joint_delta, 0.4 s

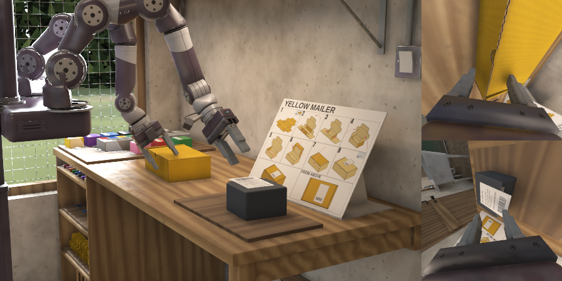R joints 18 28 38 95 76 -37 -117, 445 -449 999, 21 -68 -70, -20 67 -71, 46. L joints -37 46 18 118 10 -35 -70, 412 -45 917, 49 -24 -83, 85 -5 52, 70. Torso joints 802. Base. Camera -375 -1799 1316, 47 86 -17, 88 -48 0

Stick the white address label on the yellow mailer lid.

R457655389398798404416500 L503503499496489510508499 B500500500
